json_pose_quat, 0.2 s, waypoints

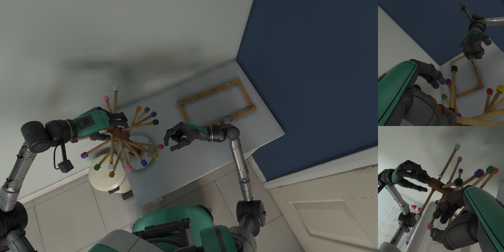R 415 -124 347, -53 84 12, 84 54 -6, 14, tips 15 32 125, 24 61 126, 6 61 125, -10 40 66, -21 39 59. L 483 40 397, 9 -26 -96, -36 89 -28, 54, tips 15 -12 124, 24 -81 125, 6 -81 125, -10 -40 66, -22 -39 60. Base. Camera 207 -154 1079, 33 -6 -94, -20 -98 -1
{"right": {"position": [0.415, -0.124, 0.347], "rotation": [0.668, -0.337, -0.570, -0.341], "gripper": 0.014, "thumb": [0.015, 0.032, 0.125], "index": [0.024, 0.061, 0.126], "middle": [0.006, 0.061, 0.125], "ring": [-0.010, 0.040, 0.066], "little": [-0.021, 0.039, 0.059]}, "left": {"position": [0.483, 0.040, 0.397], "rotation": [0.020, -0.188, 0.972, -0.138], "gripper": 0.054, "thumb": [0.015, -0.012, 0.124], "index": [0.024, -0.081, 0.125], "middle": [0.006, -0.081, 0.125], "ring": [-0.010, -0.040, 0.066], "little": [-0.022, -0.039, 0.060]}, "base": [0.000, 0.000, 0.000]}

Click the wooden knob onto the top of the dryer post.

{"right": {"position": [0.415, -0.124, 0.346], "rotation": [0.668, -0.340, -0.569, -0.338], "index": [0.024, 0.062, 0.125], "middle": [0.006, 0.062, 0.125]}, "left": {"position": [0.483, 0.040, 0.381], "rotation": [0.019, -0.188, 0.972, -0.140], "little": [-0.021, -0.039, 0.060]}, "base": [0.001, 0.001, 0.001]}
